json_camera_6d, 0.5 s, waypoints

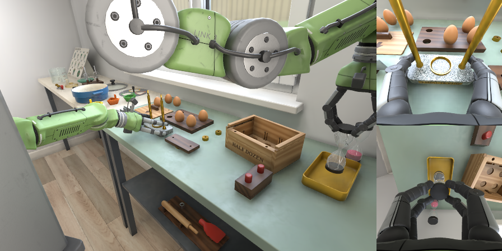R 378 1 482, 3 90 43, -72 -27 63, 22, tips 18 -18 147, 18 20 146, -18 19 147, -18 -20 146. L -144 -7 872, 68 9 73, 68 29 -67, 102, tips 18 63 149, 18 -55 151, -18 -72 146, -18 79 143. Base. Camera 390, -4 -90 -43
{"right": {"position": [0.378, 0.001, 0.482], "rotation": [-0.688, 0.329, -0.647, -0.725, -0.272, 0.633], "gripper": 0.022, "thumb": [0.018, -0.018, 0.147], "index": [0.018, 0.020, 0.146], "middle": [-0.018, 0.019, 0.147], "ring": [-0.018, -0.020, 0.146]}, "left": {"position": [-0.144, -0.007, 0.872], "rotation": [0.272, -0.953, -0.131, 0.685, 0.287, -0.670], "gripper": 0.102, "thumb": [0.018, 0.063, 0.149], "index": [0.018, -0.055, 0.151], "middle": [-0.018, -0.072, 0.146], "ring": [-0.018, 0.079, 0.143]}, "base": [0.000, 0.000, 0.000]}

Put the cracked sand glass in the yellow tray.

{"right": {"position": [0.379, 0.036, 0.498], "rotation": [-0.688, 0.333, -0.644, -0.724, -0.268, 0.635], "gripper": 0.021, "thumb": [0.018, -0.017, 0.146], "index": [0.018, 0.020, 0.146], "middle": [-0.018, 0.018, 0.146], "ring": [-0.018, -0.020, 0.146]}, "left": {"position": [-0.144, -0.007, 0.872], "rotation": [0.269, -0.954, -0.131, 0.685, 0.285, -0.671], "gripper": 0.087, "thumb": [0.018, 0.060, 0.150], "index": [0.018, -0.039, 0.152], "middle": [-0.018, -0.048, 0.152], "ring": [-0.018, 0.048, 0.152]}, "base": [0.000, 0.000, 0.000]}
